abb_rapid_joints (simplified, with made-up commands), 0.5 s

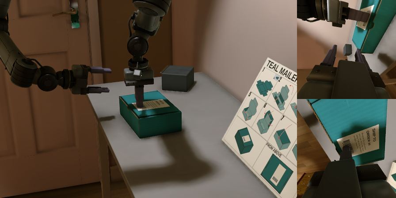R joints 66 15 -109 90 -65 -23 82, 360 -51 87, -2 0 -100, 99 -14 -1, 0. L joints -25 12 -65 94 68 13 -81, 269 48 152, 98 3 -17, -17 0 -99, 60. Torso joints 658. Base. Camera -63 -1580 706, 27 90 -36, 95 -30 -4
T_ROB_R: MoveAbsJ [65.7,15.3,-109.4,90.4,-64.5,-22.7,82.0], v10, fine, tool0;
T_ROB_R: g_MoveTo 0.0;
T_ROB_L: MoveAbsJ [-25.1,11.8,-64.6,93.8,68.4,13.2,-81.0], v10, fine, tool0;
T_ROB_L: g_MoveTo 59.6;
Set_torso [657.6];
Set_base [0.0,0.0,0.0];

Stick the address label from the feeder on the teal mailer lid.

T_ROB_R: MoveAbsJ [71.0,25.1,-110.8,108.9,-65.6,-35.8,89.0], v150, fine, tool0;
T_ROB_R: g_MoveTo 41.6;
T_ROB_L: MoveAbsJ [-25.2,11.9,-64.7,94.1,68.4,13.1,-81.2], v10, fine, tool0;
Set_torso [656.4];
